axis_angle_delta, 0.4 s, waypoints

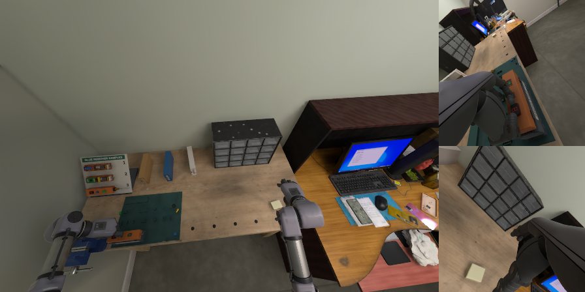R 445 -337 1108, 8 -22 -97, 100 -2 9, 96, tips 15 -12 123, 26 105 124, 5 106 125, -16 106 122, -40 102 103. L 379 494 967, -5 7 -100, -17 98 8, 8, tips 15 -29 109, 22 -59 109, 5 -45 63, -12 -43 56, -28 -40 51. Base. Camera 235 -7 1804, 61 -6 -79, -9 -100 0

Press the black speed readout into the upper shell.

right position: -0.1 -0.1 0.0; thumb: 0.0 0.0 0.0; index: 0.0 0.0 0.0; ring: 0.0 0.0 0.0
left position: -0.3 -0.3 -0.8; rotation: -0.81 0.57 0.10 0.2; gripper: 0.0; thumb: 0.4 -1.7 -0.8; index: -0.1 1.3 -0.7; middle: 0.0 0.0 0.0; ring: 0.0 0.0 0.0; little: 0.0 0.0 0.0
base: 0.0 0.0 0.0
